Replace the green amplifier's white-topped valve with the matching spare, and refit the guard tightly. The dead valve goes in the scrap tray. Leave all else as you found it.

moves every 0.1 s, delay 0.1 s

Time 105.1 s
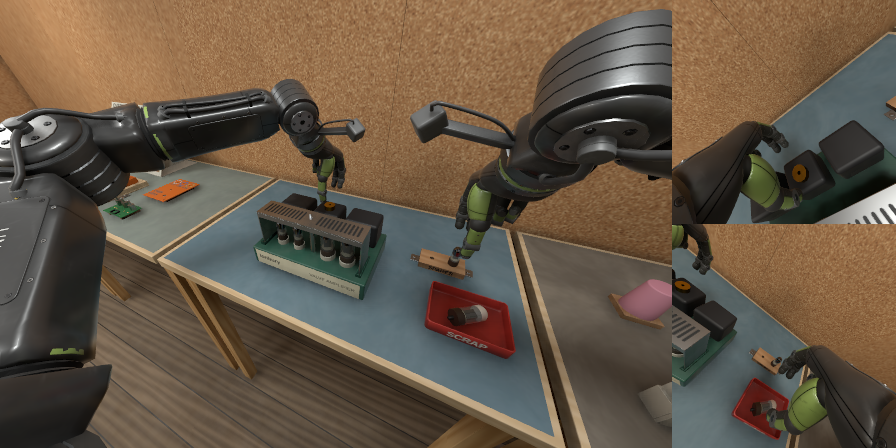C537 R551554314500600500541500591053t515513624i524580625m507581625r490541566l479539559e610520262 L498566372500600500460500409062t515492625i524415625m506415625r490460566l478461559e421526312

L499515497
L499518498t500496500m500505500
L499517498500500499500t500496500i500505500m500505500
L499513498t500496500i500505500m500505500
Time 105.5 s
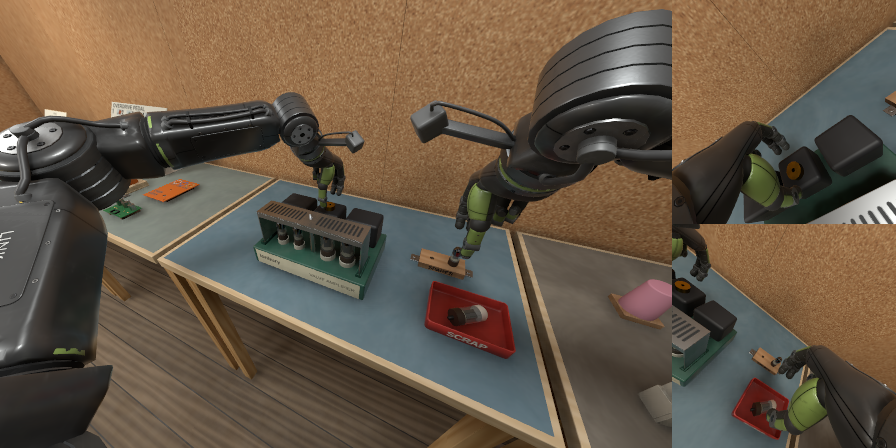C537 R551554314500600500541500591053t515513624i524580625m507581625r490541566l479539559e610520262 L497572371500600500460500409053t515488625i524420625m506419625r490460566l478461559e420528312

L499508498t500496500i500505500m500505500
L499503498t500496500i500504500m500505500
Lt500496500i500504500m500505500
Lt500496500i500504500m500505500
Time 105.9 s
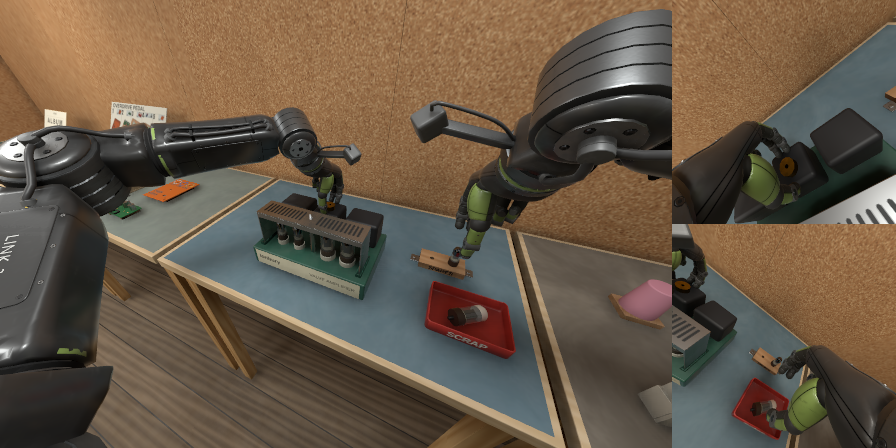C537 R551554314500600500541500591053t515513624i524580625m507581625r490541566l479539559e610520262 L497576371500600500460500408043t515484625i524426625m506425625r490460566l478461559e419530313

Lt500495500i500504500m501505500
Lt500495500i500504500m501505500
Lt500495500i500504500m500505500
Lt500500499i500504500m500505500
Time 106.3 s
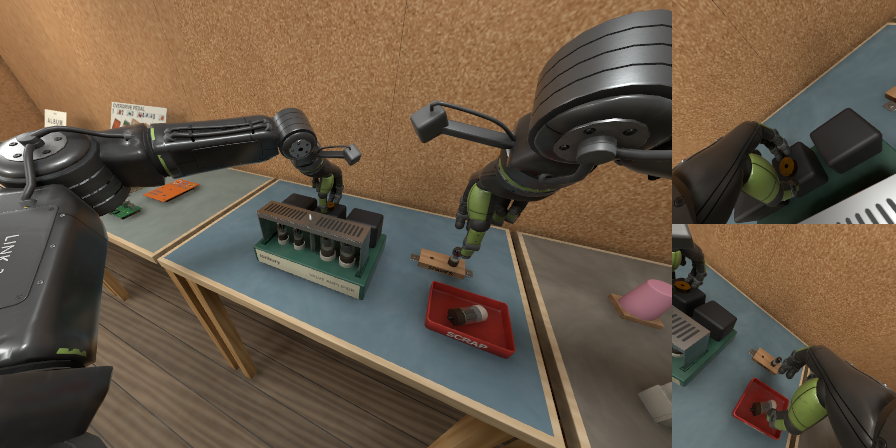C537 R551554314500600500541500591053t515513624i524580625m507581625r490541566l479539559e610520262 L497576371500600500460500408033t515479625i524430625m507431625r490460566l478461559e419530313

Li500504500m500505500
Lt500501500i500504500m500505500
Li500504500m500505500
Li500504500m500505500
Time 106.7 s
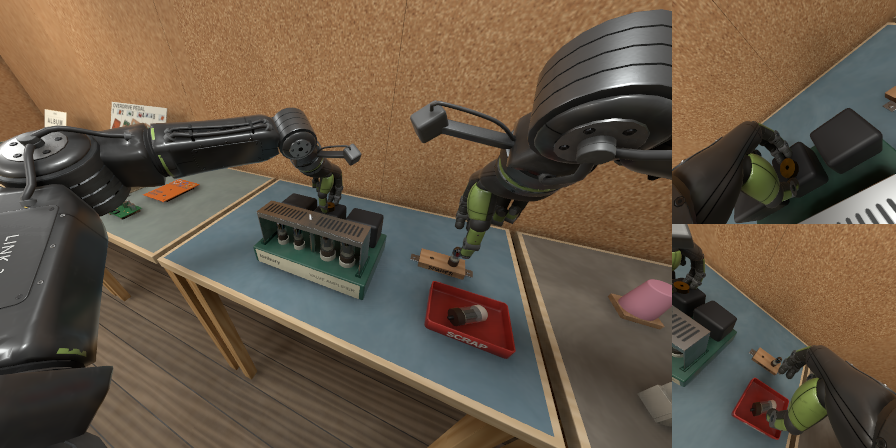C537 R551554314500600500541500591053t515513624i524580625m507581625r490541566l479539559e610520262 L497576371500600500460500408028t515479624i524435625m507437625r490460566l478461559e419530313

Li500505500m500505500
Li500505500m500501500
L500500499i500505500
L500499499i500505500m500499500
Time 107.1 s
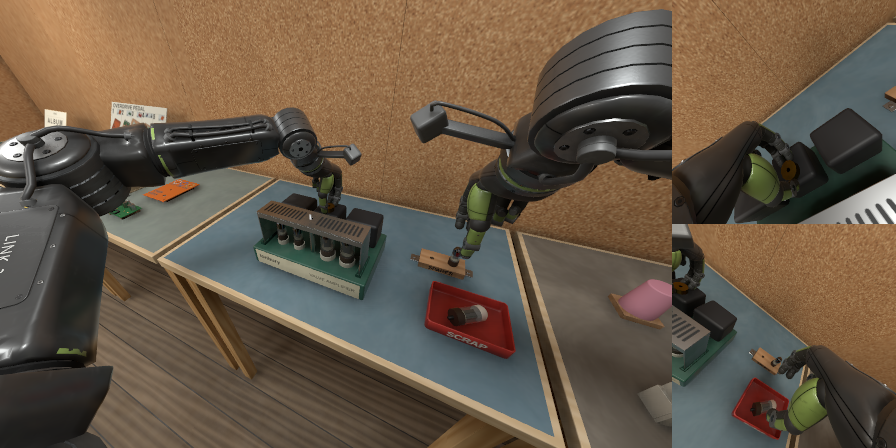C537 R551554314500600500541500591053t515513624i524580625m507581625r490541566l479539559e610520262 L497576371500600500460500409024t515480625i524440625m507441626r490460566l478461559e419530313

L500494499t500495500i500501500m500501500
L500488499t501488498i499503498m500504498r500500499l501500499
L500477498t502482496i498505497m499507497r500500497l501500497e503488496
L498469495500498500500t501485496
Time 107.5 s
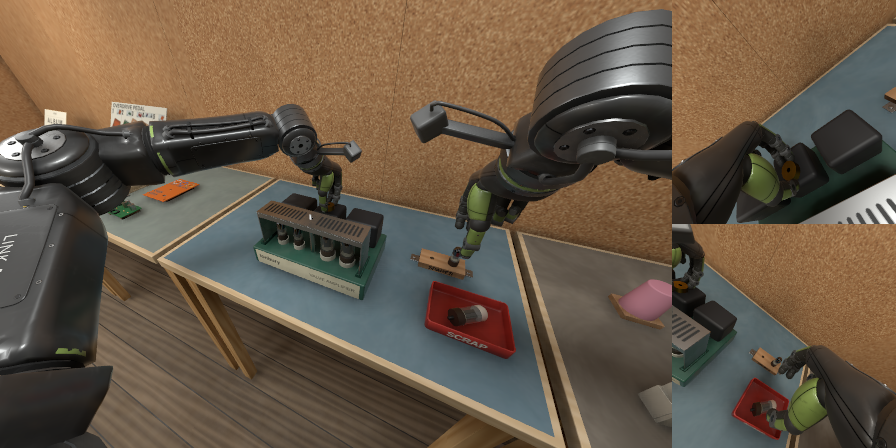C537 R551554314500600500541500591053t515513624i524580625m507581625r490541566l479539559e610520262 L497575371500600500460500409023t515480625i524442626m507441626r490460566l478461559e419530312

L494472488500493500500t501486497i498508498m499507498r500500497
L491480481500489500500t501486497i499509497m500508497r500500497l501499497
L488489477501486500500
L488496476500485500500t501485497r500500497
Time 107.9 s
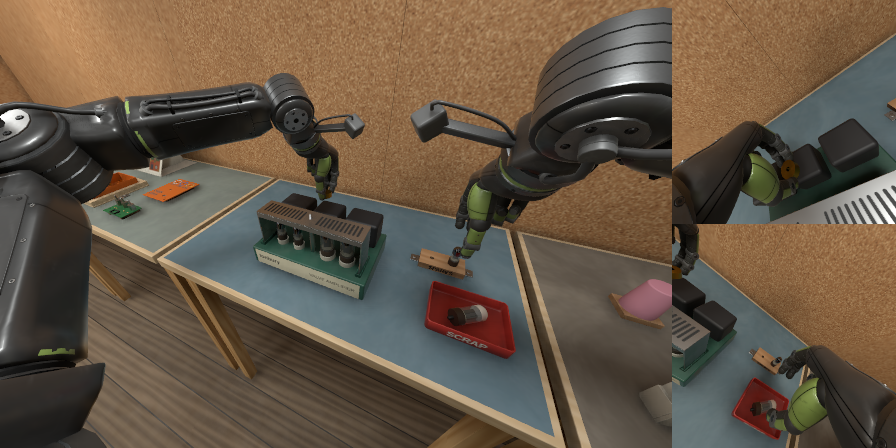C537 R551554314500600500541500591053t515513624i524580625m507581625r490541566l479539559e610520262 L495563367500600500468500405020t515477624i524441626m506442626r490460562l479461556e418523309

L488499476500485500500t501484497r500500497l500500498
L489499477500486500500t502482496i498509497m499508496l500500498
L489499479500487500500t502480495m499509496r500499497
L491500482499490501500l500499499e497492494
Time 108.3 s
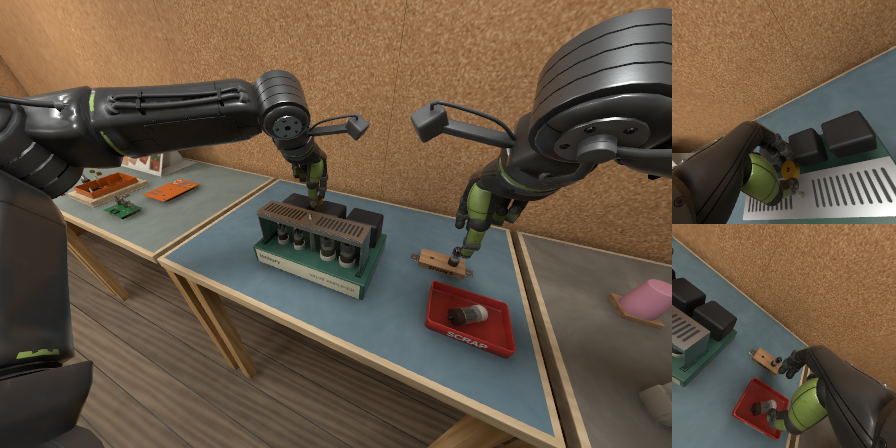C537 R551554314500600500541500591053t515513624i524580625m507581625r490541566l479539559e610520262 L490563358501600501487501401020t514477625i525442625m506442625r490460559l479460553e415520305

L495501488499493501500l500499499
L498502493500496500500r499499499
L499502497
Li497510496r500499499l500499499
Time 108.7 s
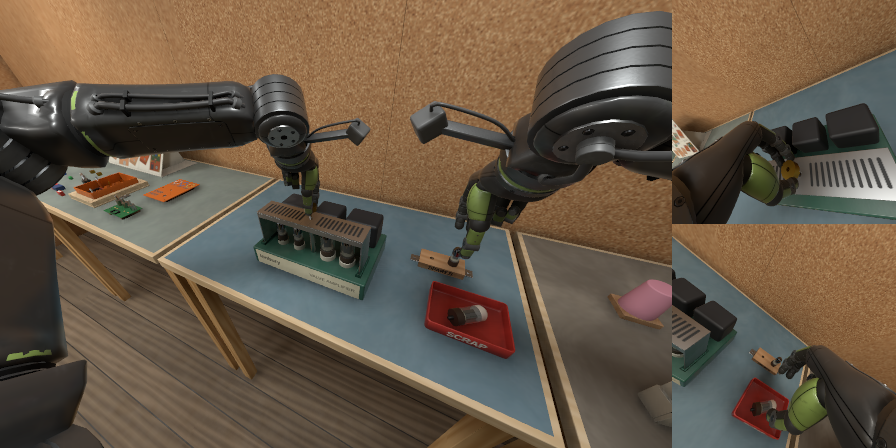C537 R551555315500600500541500591053t515513624i524580625m507581625r490541566l479539559e610520262 L487564352500600500501500400020t515477624i525442625m506443625r490459557l479459552e414518304

hold
hold
L501499498
L501500498499500501500
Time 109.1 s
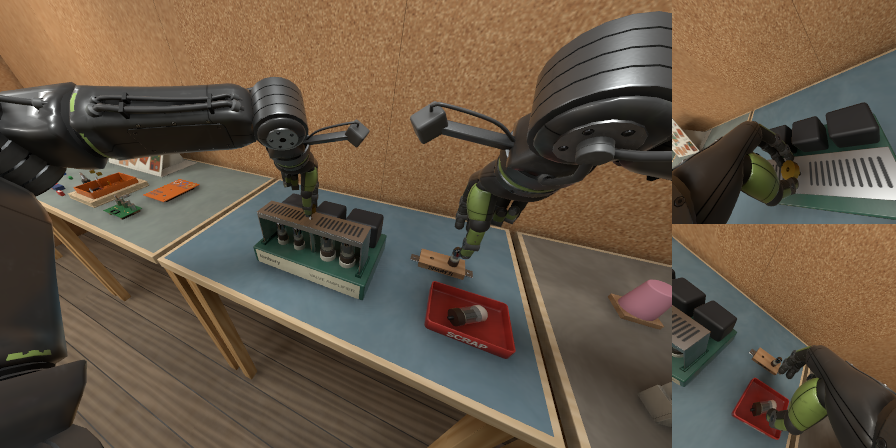C537 R551555314500600500541500591053t515513624i524580625m507581625r490541566l479539559e610520262 L487564351500600500502500400020t515477624i524442625m506443625r490458556l478458551e413519304

L501502498
L501503498
L500503498
L500503499
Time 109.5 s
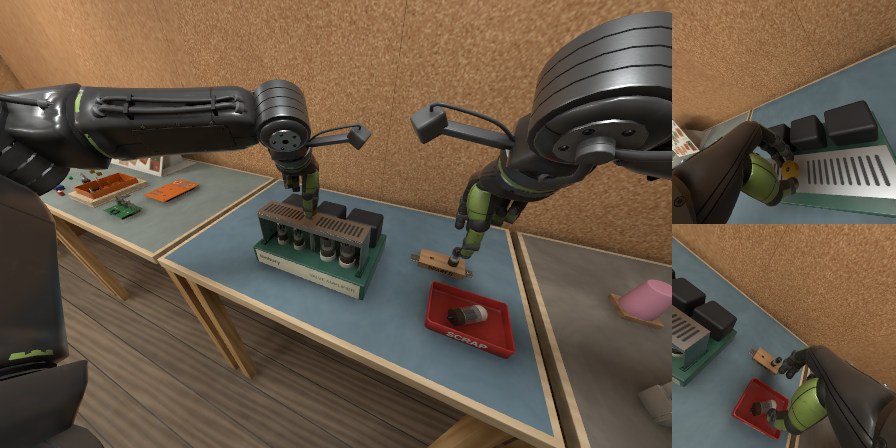C537 R551555314500600500541500591053t515513624i524580625m507581625r490541566l479539559e610520262 L487565351500600499502499400020t515477624i524442625m506443625r490458556l478458551e414519304

L500503499
L500505499
L500499499
hold
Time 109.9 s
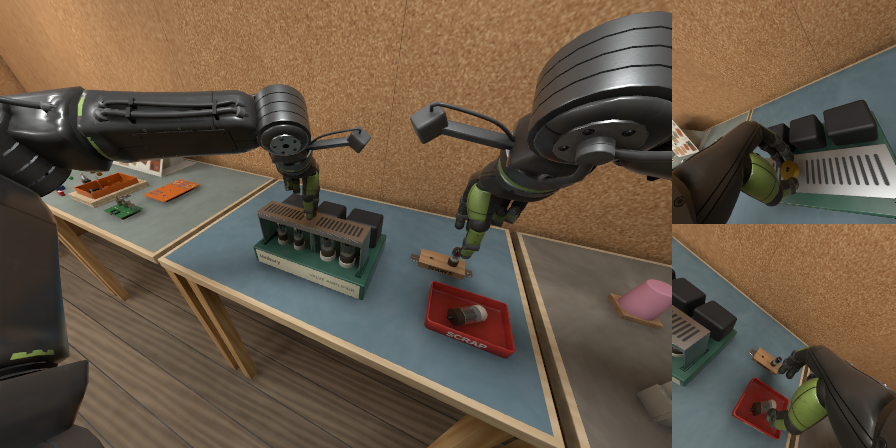C537 R551555315500600500541500591053t515513624i524580625m507581625r490541566l479539559e610520262 L487566351500600500502500400020t514477624i524442625m506443625r490458556l478458551e414519305

hold
hold
hold
hold
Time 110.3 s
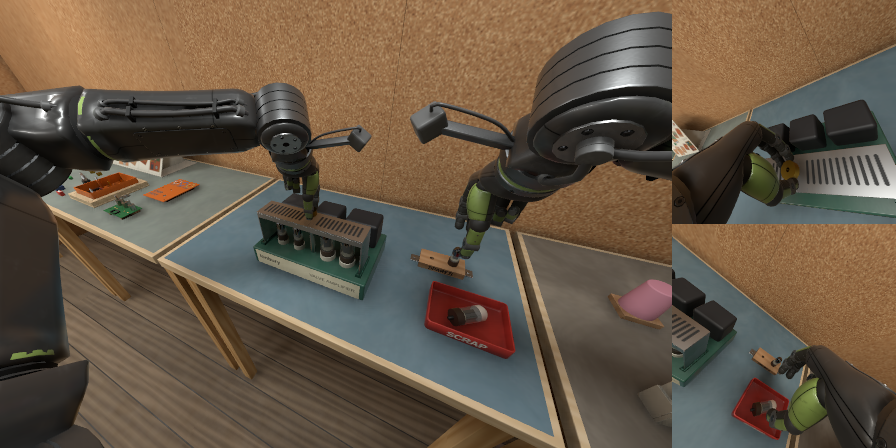C537 R551555315500600500541500591053t515513624i524580625m507581625r490541566l479539559e610520262 L487566351500600499502499400020t514477624i524442625m506443625r490458556l478458551e414519304

hold
L499501500501500500500
L499503500
L499504499
L500503499
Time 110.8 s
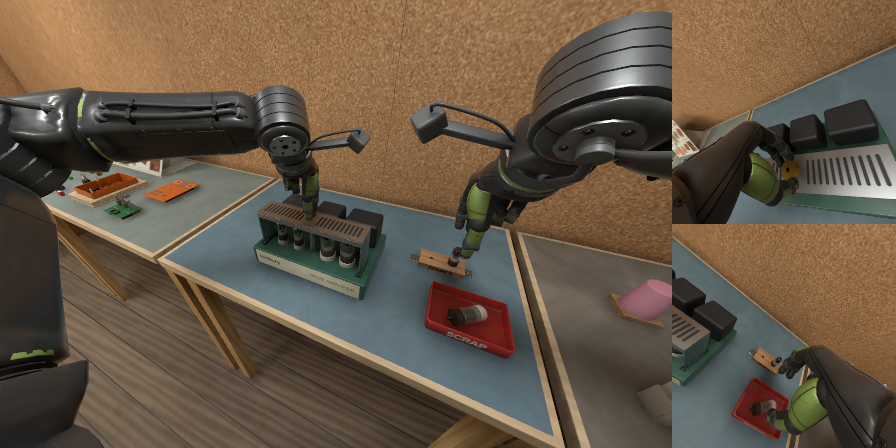C537 R551555315500600500541500591053t515513624i524580625m507581625r490541566l479539559e610520262 L487566351499600500502500400020t514477624i524442625m506443625r490458556l478458551e414520305

L500503499
L500502499
hold
hold
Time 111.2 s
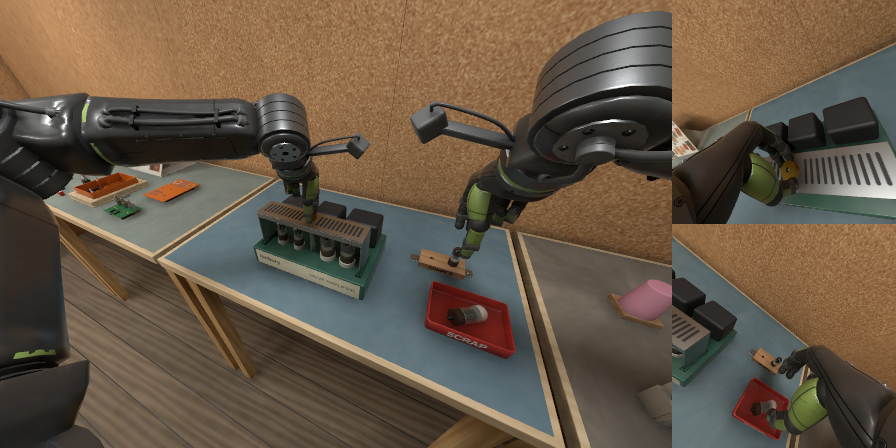C537 R551555314500600500541500591053t515513624i524580625m507581625r490541566l479539559e610520262 L487568351500600500502500400020t514477624i524442625m506443625r490458556l478458551e413520305

L501499499500515500500
L501499499500531500500
L501499498500537499500
L501499498500537500500e480517495
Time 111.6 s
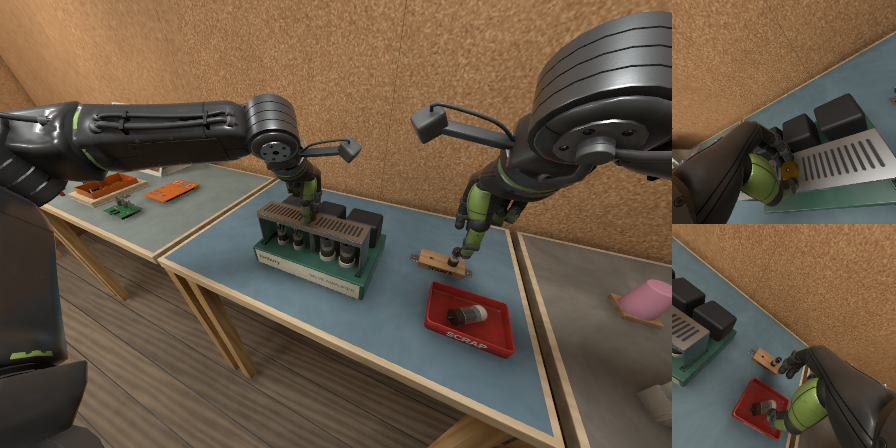C537 R551555314500600500541500591053t515513624i524580625m507581625r490541566l479539559e610520262 L487569351499600500487500401020t514477624i524442625m506443625r490458556l478458551e409524304

L501499498500537500500
L501499498500537500500
L501499498500537500500
L501499498500537500500
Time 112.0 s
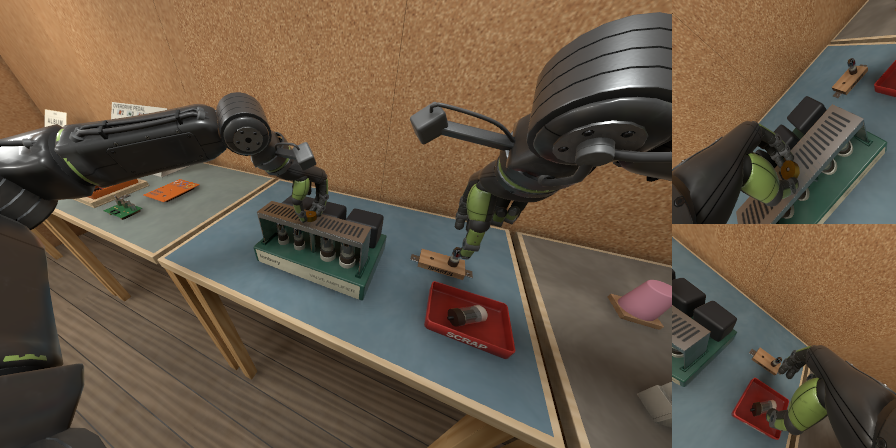C537 R551555314500600500541500591053t515513624i524580625m507581625r490541566l479539559e610520262 L488569351500600500437500423020t514477624i524442625m506443625r490458556l478458551e402532303

L501499498500537500500e505511508
L501499497500538501500
L500499497500538501500
L500499498500535500500
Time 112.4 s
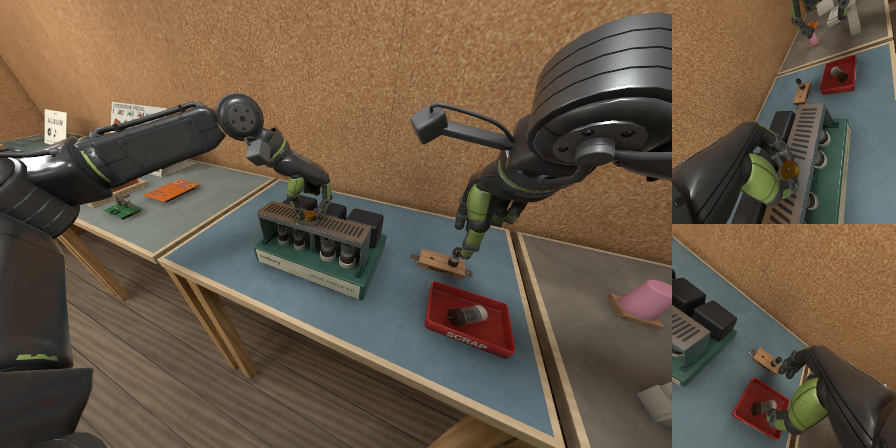C537 R551555314500600500541500591053t515513624i524580625m507581625r490541566l479539559e610520262 L488568350500600500403500474020t514477624i524442625m506443625r490458556l478458551e404537306

L500499498501521500500
L500499498501508500500
hold
hold
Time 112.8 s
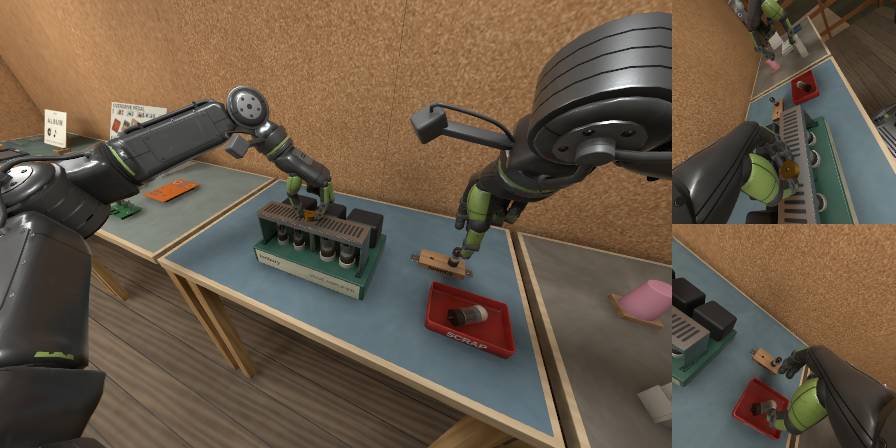C537 R551555314500600500541500591053t515513624i524580625m507581625r490541566l479539559e610520262 L488568350500600501400500507020t515477624i524442625m506443625r490458556l478458551e408540310

hold
L500498499
hold
L500497499
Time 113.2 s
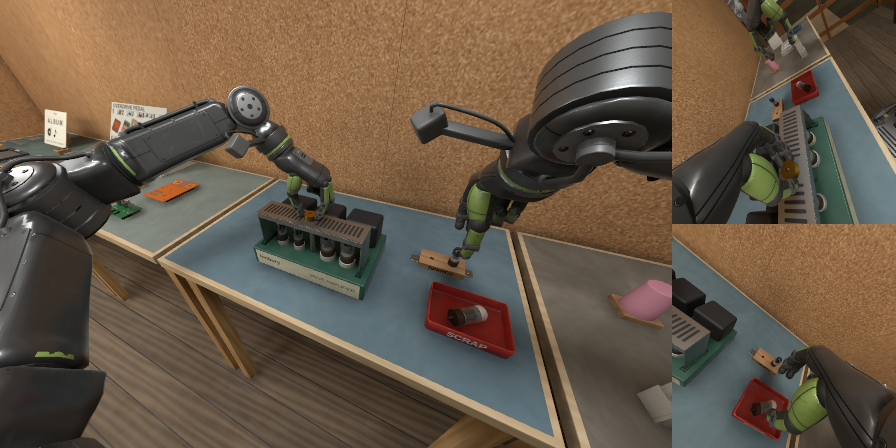C537 R551555314500600500541500591053t515513624i524580625m507581625r490541566l479539559e610520262 L488568350500600501400500507020t515477624i524442625m506443625r490458556l478458551e408540310

L500497499
L500496499
hold
L500497499
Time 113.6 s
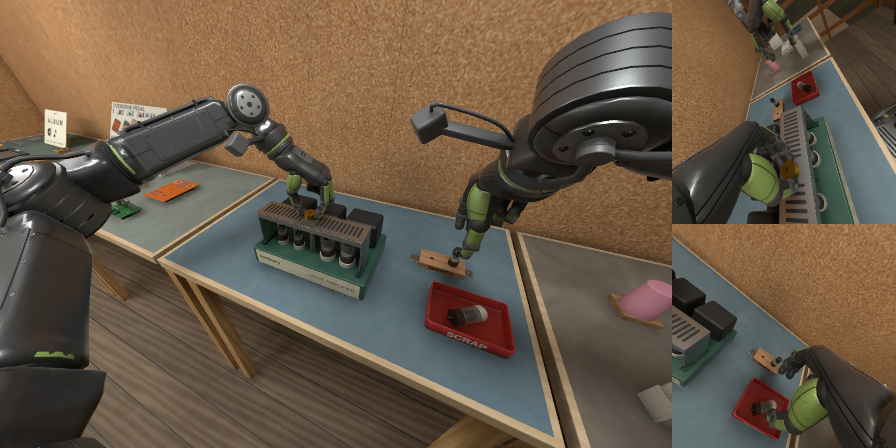C537 R551555314500600500541500591053t515513624i524580625m507581625r490541566l479539559e610520262 L488568350500600501400500507020t515477624i524442625m506443625r490458556l478458551e409539310

L499497499
hold
hold
hold
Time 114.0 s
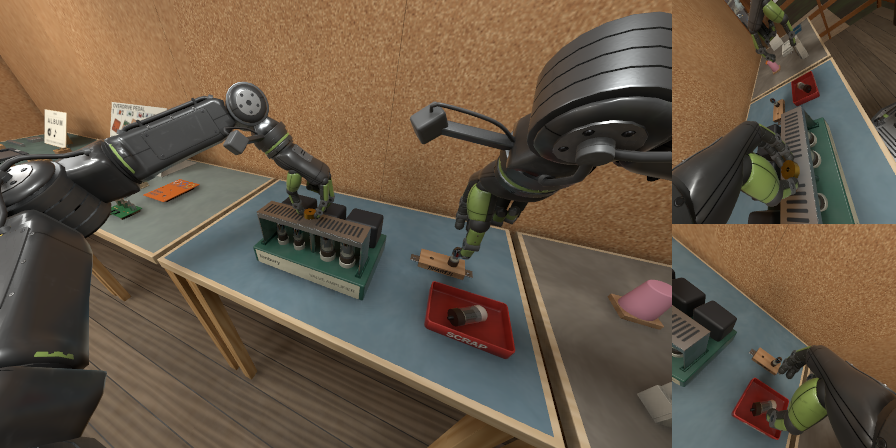C537 R551555314500600500541500591053t515513624i524580625m507581625r490541566l479539559e610520262 L488567350500600501400500507020t515477624i524442625m506443625r490458556l478458551e409539310

L500499499
L500500499
L500501499500503500500t501481495m500508496r499499500
L500501499500508500500e505500503
L500500499500513500500
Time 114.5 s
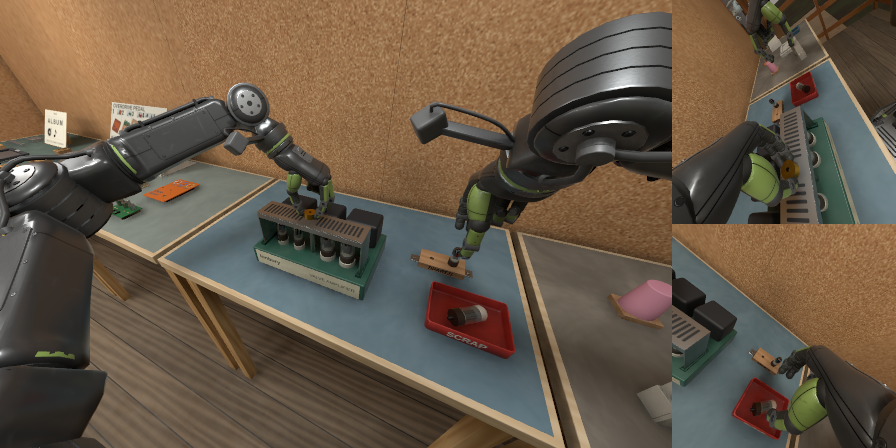C537 R551555314500600500541500591053t515513624i524580625m507581625r490541566l479539559e610520262 L488567350500600501400500509020t515477624i524442625m506443625r490458556l478458551e409539310

L500500498500515501500
L499500498500516501500
L499499499500516500500
L499500499500516500500
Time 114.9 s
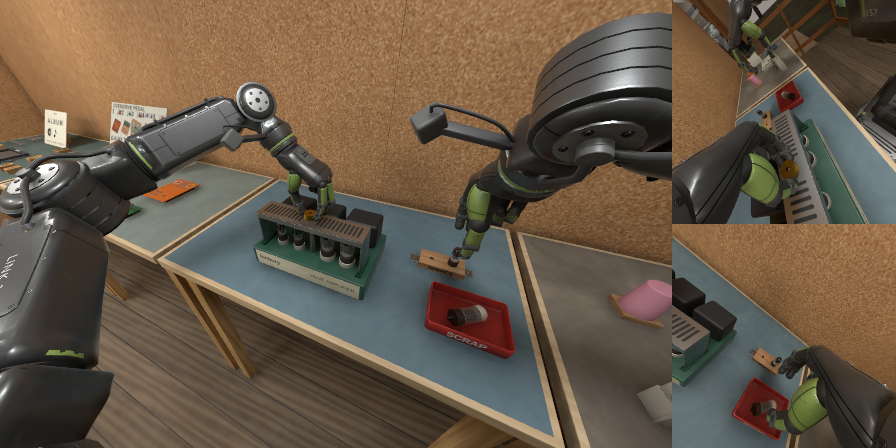C537 R551555314500600500541500591053t515513624i524580625m507581625r490541566l479539559e610520262 L488568350500600501406500533020t514477624i524442625m506442625r490457556l478458551e413540313

L499500498500516500500e513499506
L499500499500515500500
L500500499500513501500
L500500499500509501500
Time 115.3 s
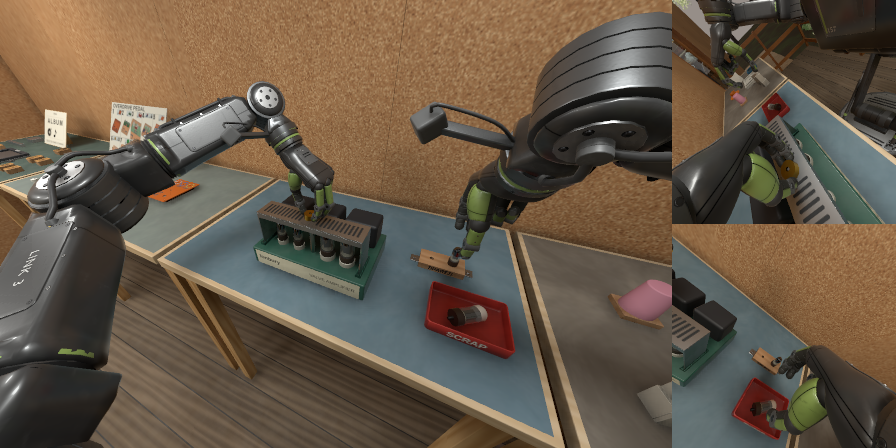C537 R551555314500600500541500591053t515513624i524580625m507581625r490541566l479539559e610520262 L488568349501600500416500553020t514476624i524442625m506442625r490457556l478458551e418540315

hold
L499499499500501500500
hold
hold
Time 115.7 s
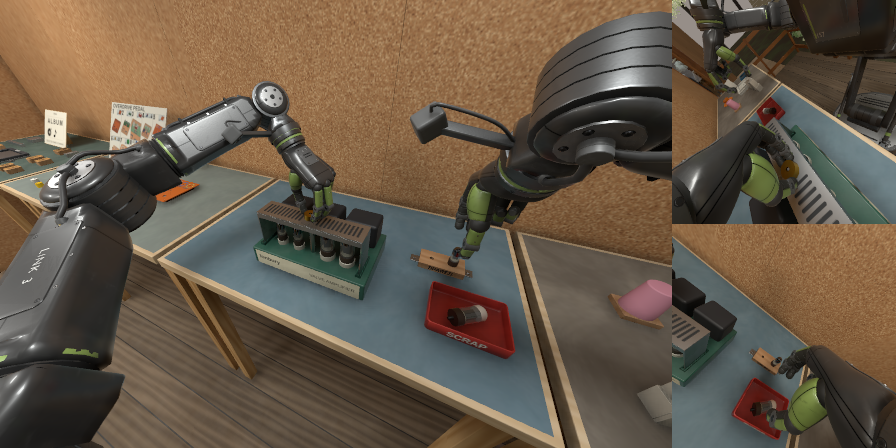C537 R551555314500600500541500591053t515513624i524580625m507581625r490541566l479539559e610520262 L488568349500600500419500559020t514476624i524442625m506442625r490457556l478458551e420540316

L500498499
L500495499
L499492499
L499490499
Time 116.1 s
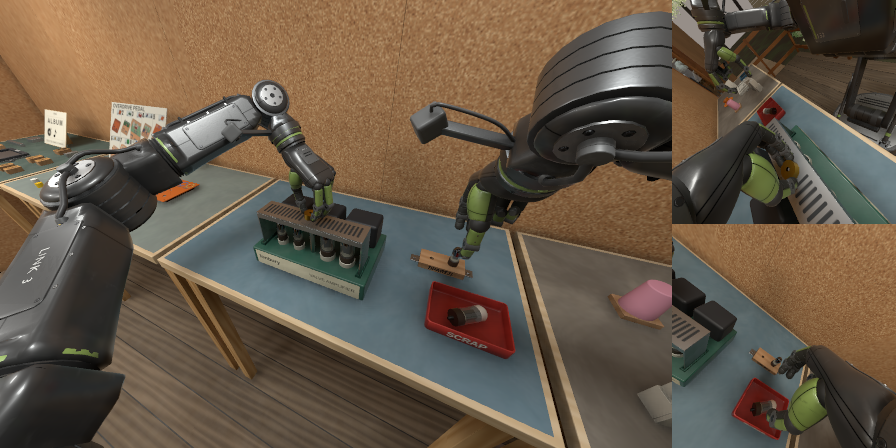C537 R551555314500600500541500591053t515513624i524580625m507581625r490541566l479539559e610520262 L488567349500600500419500558020t514476624i524442625m506442625r490457556l478458551e421540316

L500489499
L499488500500499500500
L496490501500495500500
L492494502500492500500t503482496i498511496m500509496
